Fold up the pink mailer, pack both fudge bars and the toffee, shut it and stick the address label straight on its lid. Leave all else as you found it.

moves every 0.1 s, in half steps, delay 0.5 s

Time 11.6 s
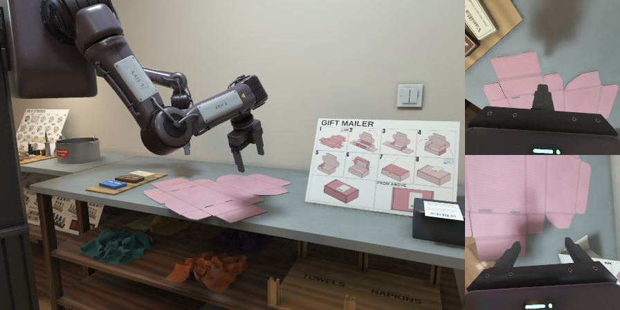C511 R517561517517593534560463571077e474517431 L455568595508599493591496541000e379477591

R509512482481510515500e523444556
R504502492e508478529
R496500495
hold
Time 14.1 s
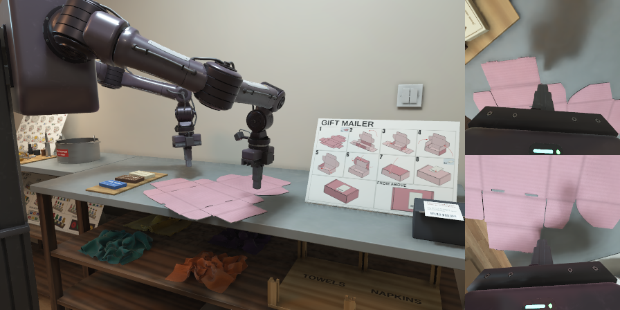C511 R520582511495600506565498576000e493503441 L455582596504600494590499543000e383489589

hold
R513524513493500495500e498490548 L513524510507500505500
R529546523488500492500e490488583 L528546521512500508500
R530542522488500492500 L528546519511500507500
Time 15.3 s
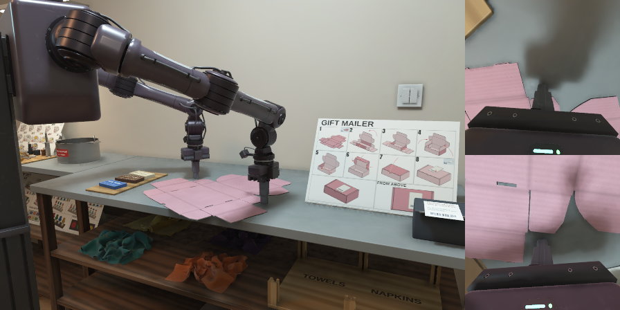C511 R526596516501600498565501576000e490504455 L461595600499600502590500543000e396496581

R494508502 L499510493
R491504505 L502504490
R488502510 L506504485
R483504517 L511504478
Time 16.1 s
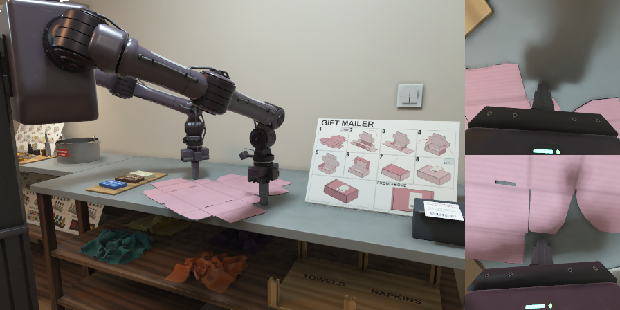C511 R526595516502600497565501576000e490504457 L461595600498600502590501544000e397496580

R491484505 L506486485
R491474508 L507474484
R488468510 L508468481
R483466514 L509468480
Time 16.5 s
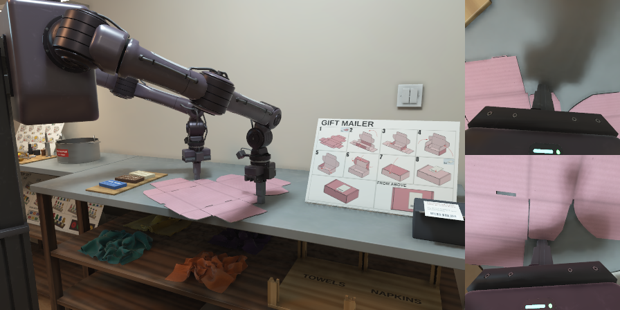C511 R524595519502600497565501576000e489504459 L463595598498600503590501544000e398496579

R481468518 L512468477
R478470520 L515470475
R478476523507498505500 L517476473493502495500
R476482525509498508500 L519480469489502493500
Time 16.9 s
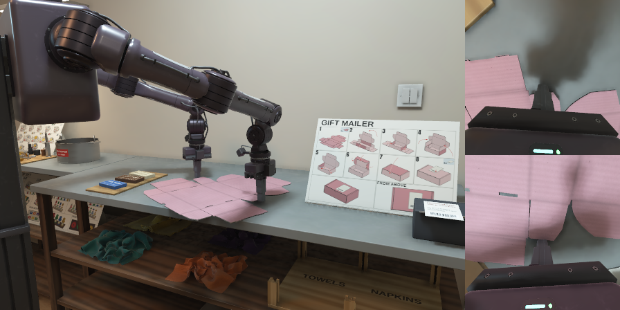C511 R524591519502600497565501576000e490503457 L463592597498600503590501544000e397494580

R474486529510498510500e501488507 L522486467488502492500
R471490531513498510500e505484506 L523490465487502490500
R469498535514500511500e501490504 L527498460486500489500
R469500535516500513500 L528500459484500487500
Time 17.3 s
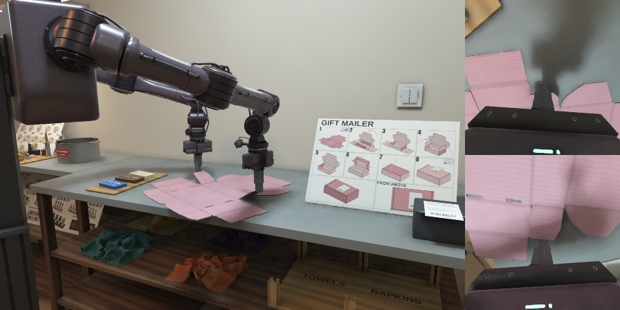C511 R522584522501600498565500576000e491500457 L466584594499600502590500544000e397491581

R467500535514500511500 L526500459486500489500
R465502533512500508500 L524502460488500492500
R467510532509500508500 L524510460489500493500
R471516531508500506500 L524518463492500494500
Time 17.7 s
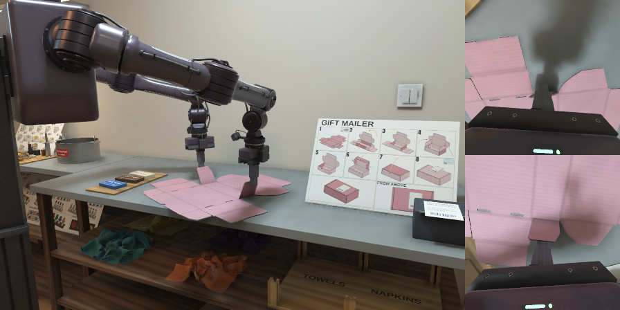C511 R516583529494599508565498576000e492498457 L471583587506599492590498543000e397492582

R476524527 L519526469
R478530523 L515530475
R484530515497500497500 L510528481504500502500
R489524509495500494500 L507524487507500505500
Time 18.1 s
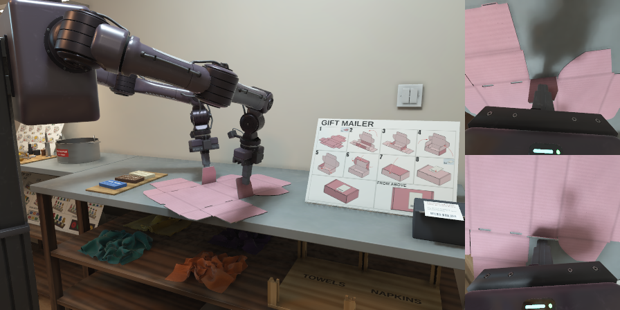C511 R510584536488598515565496576000e491500459 L477584580512598484590496544000e398494580

R493516503492500494500 L502518490508500506500
R493512501491500492500 L499512493509500505500
R496508498 L497508497
R496506498 L496506498501500502500
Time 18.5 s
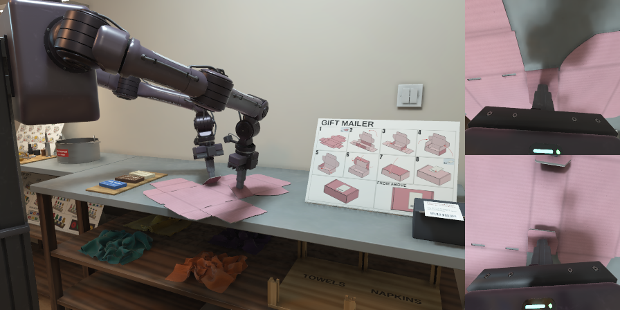C511 R506590542487598516565496576000e487503465 L481590574513598484590496544000e402498575

L496504498501500502500
R499496496 L494496499
R507462484503500503500 L486462511497500497500
R517420473504500505500 L478420523495500497500
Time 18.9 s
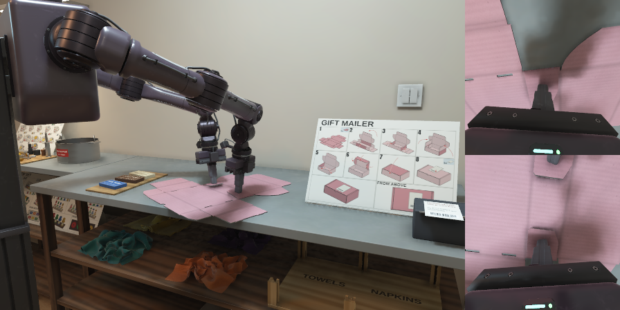C511 R505593543492599511564497576000e484503469 L482593573509599489590497543000e407498571

R519406469500500500500 L472406526499500498500e473452543
R513418461495500497500e527454476 L465418523504500502500e480444532
R503450428493500495500e534456444 L429450524508500506500e457450543
R494482391492500494500e538460407 L394482522508500506500e426456552
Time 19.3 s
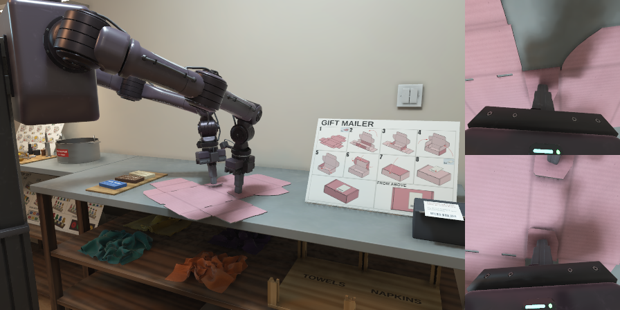C511 R507588541491599512565497576000e486502467 L481588575510599488590497544000e405497573

R492504373491500495500e531458402 L376504521506500508500e414470547
R496512374491500495500e520450414 L378512527506500508500
R512528382492500496500e510464427 L389528544508500506500
R530542388492500496500 L399544556508500506500
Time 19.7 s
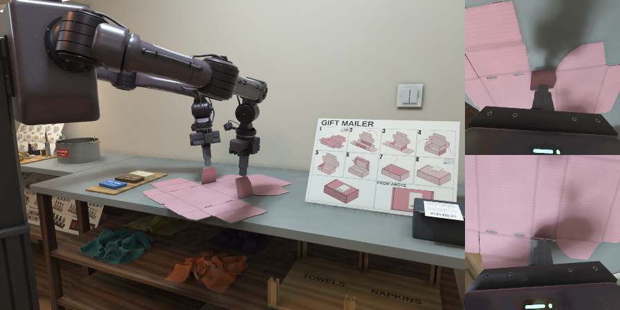C511 R510574532493599510565497576000e494493455 L472574580508599491590497543000e395486584

R535550391492500494500 L404552560506500508500
R531552402493500495500 L415550557507500505500
R519552435495500497500 L442552534505500503500
R506550469 L473550514
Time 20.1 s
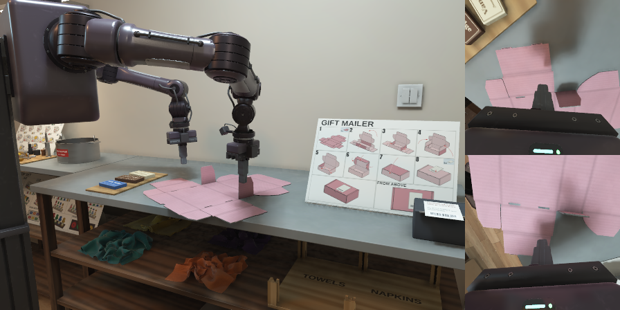C511 R511578501498600503565499576000e499484433 L443579589503600498590499543000e374482594

R501532492 L493532503
hold
hold
hold
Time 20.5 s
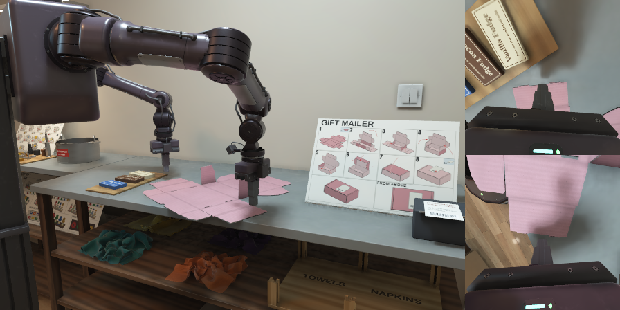C511 R517589484501600498565501576000e498486422 L428589599499600501590500544000e363485595

hold
hold
R500498497 L499496498
hold
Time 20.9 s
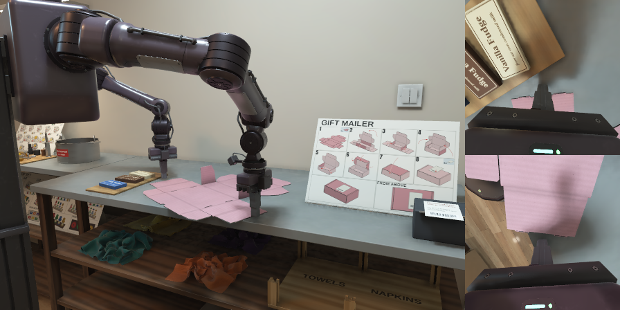C511 R517593484501600498565501576000e498488422 L428593599499600501590500543000e364487595

hold
L499498498
hold
hold
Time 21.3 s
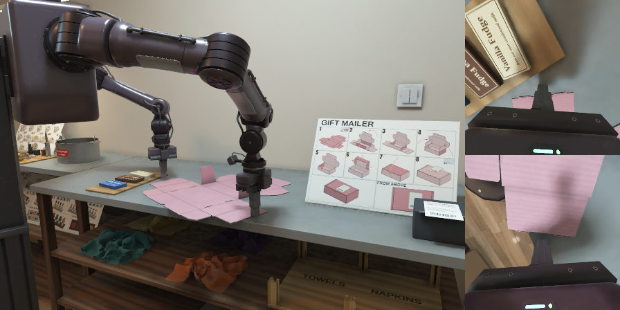C511 R517593483501600498565501576000e498488422 L428593599499600502590500544000e363487595

R496510498 L501510494
R493520501 L504522492500502500500
R493516503 L505516491
R491504508 L506504488
R489502512 L507502484
R487500513 L509500485
R489496512 L507496489
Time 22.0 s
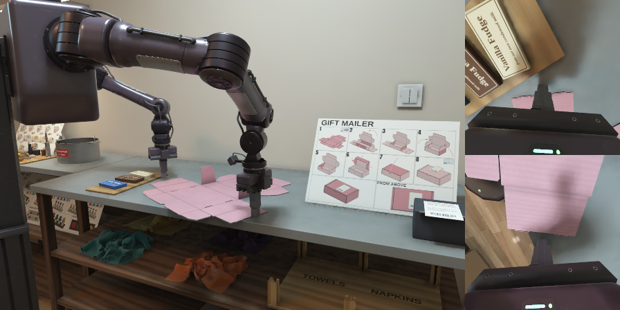C511 R517594483501600498565501576000e498489422 L428594599499600502590500543000e365488595

R491490508 L505492491
R492482509 L505482491
R490474510 L507474489
R487468513 L509468485
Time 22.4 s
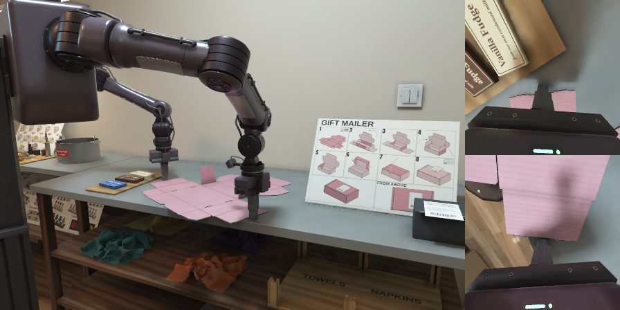C511 R516595485502600498565501576000e498490424 L430595597499600502590500543000e366489594

R485466517505500503500 L510466481
R482466522509498505500 L515468477492500494500
R479470525512498508500 L520470474488500492500
R474474531512498508500 L526472466487502490500
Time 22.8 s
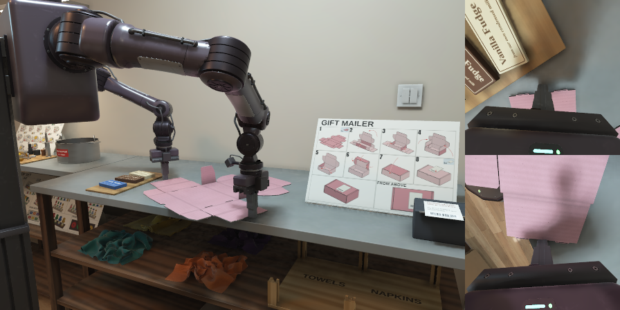C511 R515593485502600496565501576000e498489424 L430593597498600503590501543000e366488595

R469476538510498510500 L530476460490502490500
R466482543 L533482455492502494500
R466490543504500505500 L533490455
R467494542 L530492458
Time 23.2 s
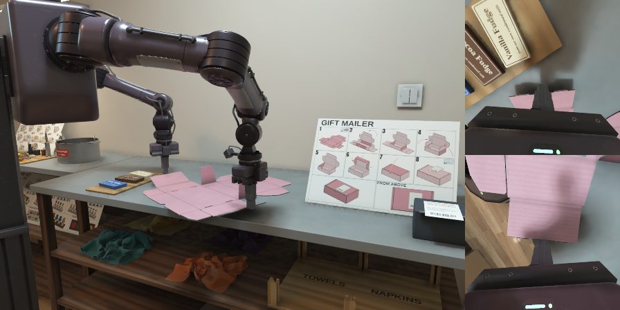C511 R513585487500600500565500576000e498486421 L431585594500600500590500544000e364485595

R466494538 L528494459
R471496528 L521498465
R480500519 L512500477
R499498498 L497498500
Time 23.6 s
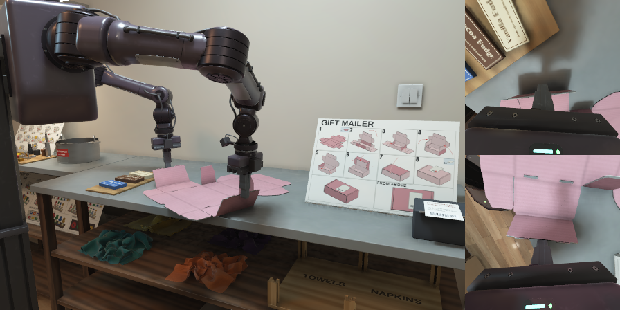C511 R507581495496600504565499576000e499486424 L438581586504600495590499543000e366485595

R515496477 L481496521
R528502459 L468502539
R537512447 L458512550
R541514436492500494500 L449514554507500505500
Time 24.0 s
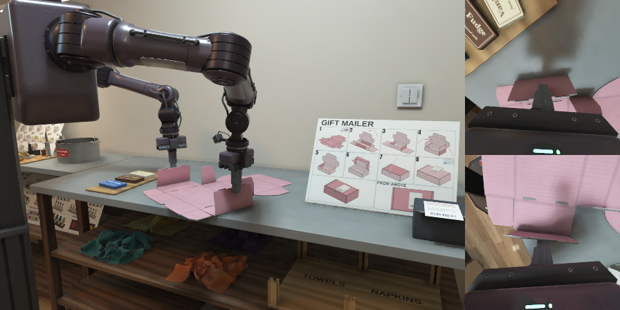C511 R502580502496600505565499576000e499487429 L443580580504600495590499543000e371486594

R531512431486500489500e498490481 L441512548513500510500e483490504
R483504431e495488465 L430504503511500507500
R433498436497500497500 L421498451
R410496447 L425498424501500502500
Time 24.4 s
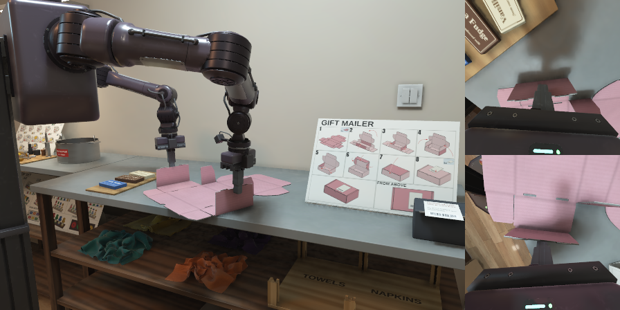C511 R507581496496600505565499576000e498487423 L438581586504600495590499543000e365485595

R409500468 L446500420
R421512507 L487512423
R438526540 L523526430
R462542542 L531542452e556524496
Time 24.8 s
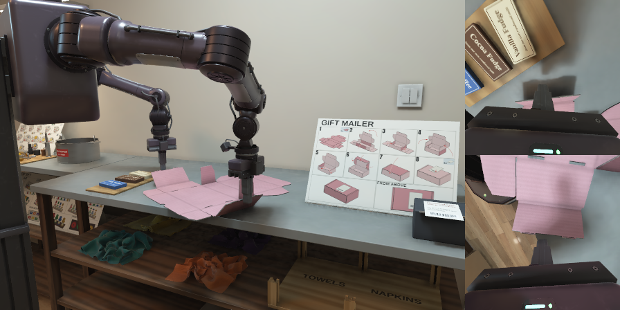C511 R508583481501600498565501576000e497485413 L424583591499600501590500543000e355484596

R481550524 L517550473e539522494
R488532507 L504532486
hold
R495498497
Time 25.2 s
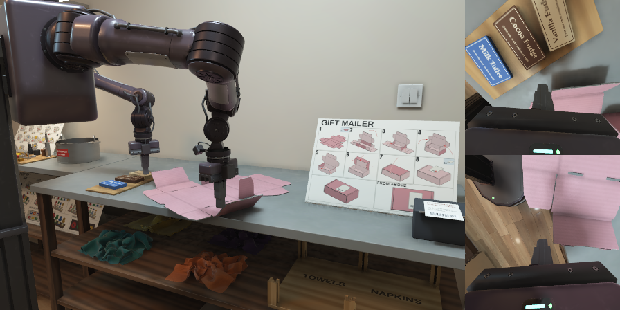C511 R489584478502600499565500576000e496488414 L416585573499600502590500543000e356487596

hold
hold
hold
R500500500 L500500500
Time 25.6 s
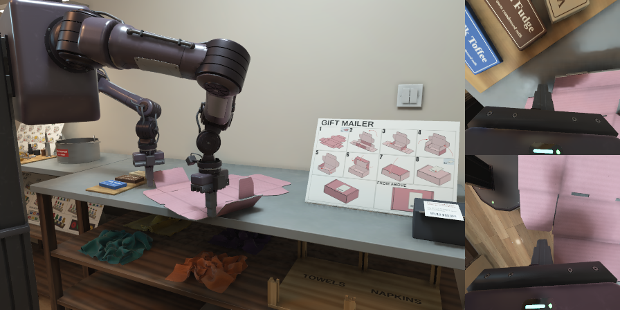C511 R485593483501600498565501576000e497492419 L420593568498600502590501543000e361490595

R500500500 L500500500
hold
hold
R496510501 L501510494
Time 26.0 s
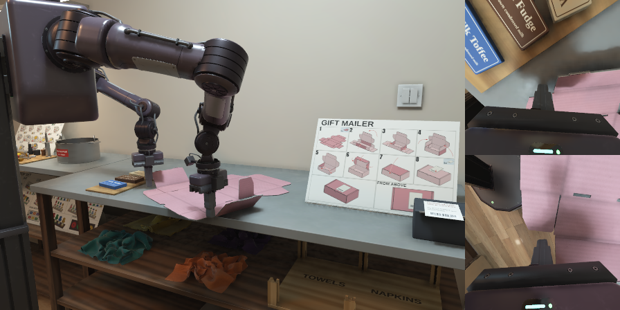C511 R485593483501600498565500576000e497492419 L420593568499600502590501543000e361490595

R493520503 L502520490
R492514506 L504516486
R492504512 L507504487
R489500514 L510504481
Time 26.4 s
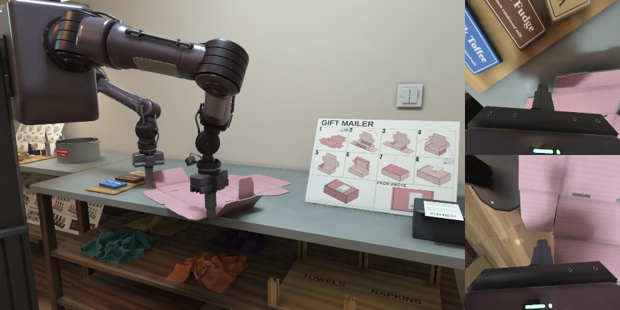C511 R485593483501600498565500576000e497492419 L420593568499600502590500543000e361490595

R489498512 L512502483
R494494505 L507500487
R494490505 L508494488
R494482508 L508484488
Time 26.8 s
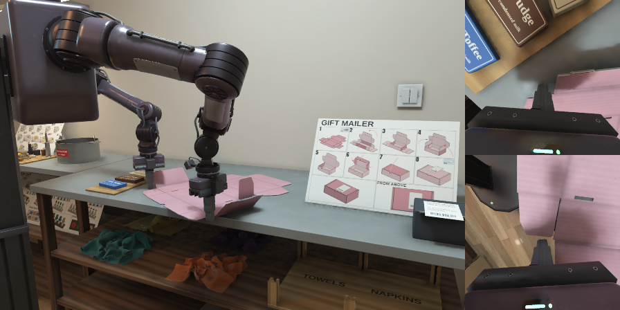C511 R483596486501600498565500576000e497494422 L422595566499600502590500543000e364492594

R490474510 L508474488
R487470513504498502500 L509470485
R486468514 L512468483
R484468518 L514468479
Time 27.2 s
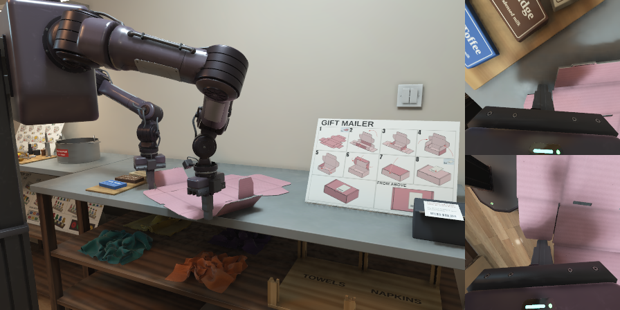C511 R483595486502600497565501576000e497494423 L422595565498600503590501543000e365492594

R481472521e505486516 L517470476496500495500
R481476524507498505500 L518476475492500494500
R479482525509500508500 L519482472489502493500
R477486526512500508500 L522486470488502492500
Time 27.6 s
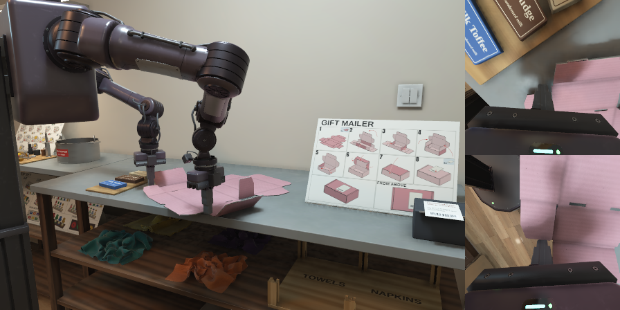C511 R482589487502600497565501576000e497492423 L423590564497600503590501543000e366490594

R476490527513498510500 L523488465487500490500
R474496531513500513500 L527494463486500489500e500498500
R471498537514500511500 L528498462486500489500e502504499
R468500536513500510500 L527500460487500490500e506510498
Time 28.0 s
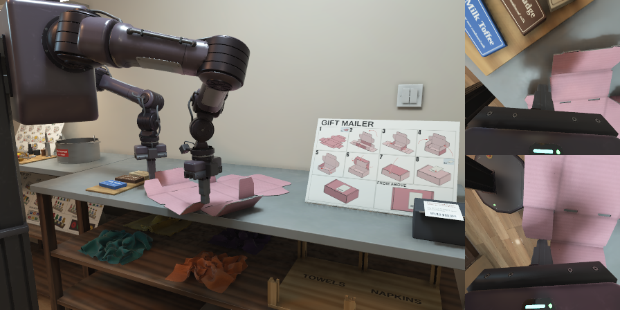C511 R480583490500600500565500576000e498489424 L425584561500600501590500543000e366488595

R467504535512500508500 L525502461490500490500
R469510535511500507500 L524510463491500492500
R472518533508500506500 L525518464492500494500
R477526529 L523526468
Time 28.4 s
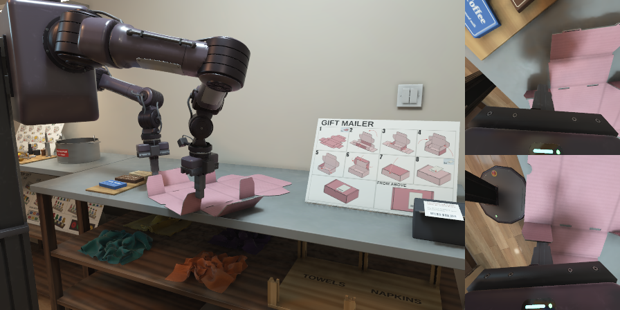C511 R474582499492599511565497576000e498490423 L432582552508599489590497544000e365489595

R481530524 L518530475
R484528515497500497500 L512528483501500502500
R489524509495500494500 L506524488505500503500
R492518506492500494500 L502518493509500505500
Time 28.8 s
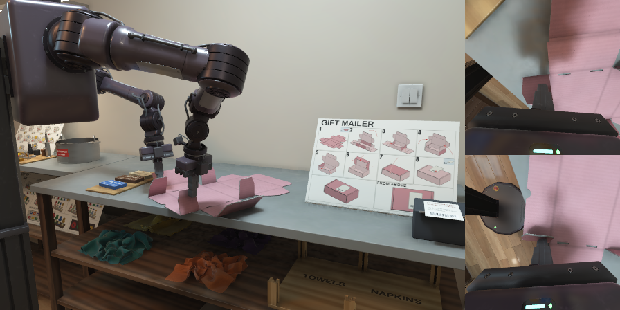C511 R467585506486598517565496576000e497494427 L438585544513598483590495544000e368492593

R494514502492500494500 L501514494509500508500
R497510500493500495500 L500510497507500505500
R499506498 L499506498
R499502498 L499504498
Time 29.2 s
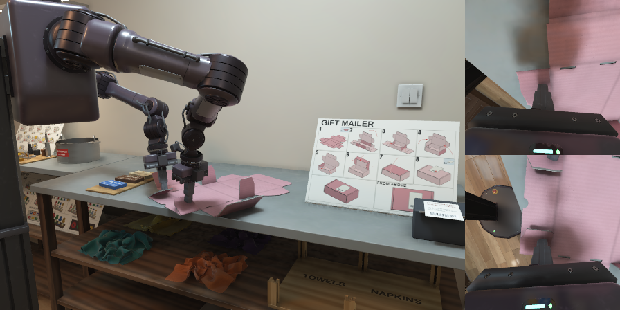C511 R465592510489598514565496576000e496498434 L441592541512598485590496544000e375496591

R500496497503500500500 L496494501
R507460487504500502500 L489460512496500498500
R517420476505500503500e513456456 L482420522495500497500
R520408471501500502500e513448461 L476408527499500498500
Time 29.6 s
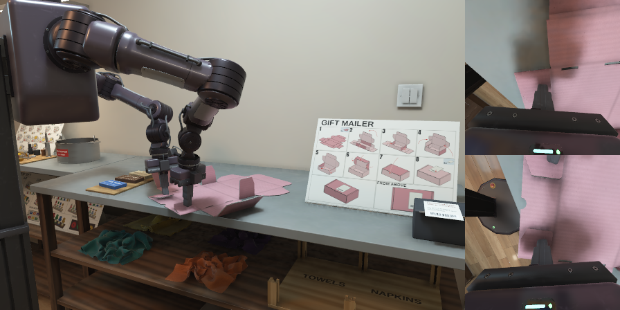C511 R464593510492599510565498576000e496499439 L441593541509599489590497544000e379498589

R517420471495500497540e509458480 L485422523501500502540
R511454478493506495540e506468501 L538454505494490499540
R506484488492512496540e504478515 L595484487482480494540
R501498492491512495540e503488523 L621500474477476491540
